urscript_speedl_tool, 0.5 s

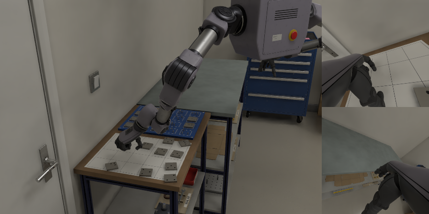R 634 613 1914, 0 100 0, -47 0 88, 96, tips 15 -12 123, 26 105 124, 5 106 125, -16 106 122, -40 102 103. L -161 767 1293, 2 99 16, 100 -2 5, 37, tips 15 -11 115, 24 -82 116, 5 -43 74, -11 -40 66, -27 -38 59. Base. Camera 809, -1 40 92, 100 2 0

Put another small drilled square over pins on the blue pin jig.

speedl(in_tool([0.000, 0.000, 0.000, 0.00, 0.00, 0.00]), a=5) # right
rq_move(0) # right
set_thumb([0.000, 0.000, 0.000]) # right
set_index([0.000, 0.000, 0.000]) # right
set_middle([0.000, 0.000, 0.000]) # right
set_ring([0.000, 0.000, 0.000]) # right
set_little([0.000, 0.000, 0.000]) # right
speedl(in_tool([-0.116, -0.120, -0.015, 0.10, 0.02, -0.61]), a=5) # left
rq_move(157) # left
set_thumb([0.000, 0.000, 0.000]) # left
set_index([0.000, 0.000, 0.000]) # left
set_middle([0.000, 0.000, 0.000]) # left
set_ring([0.000, 0.000, 0.000]) # left
set_little([0.000, 0.000, 0.000]) # left
set_base([0.000, 0.000, 0.000])
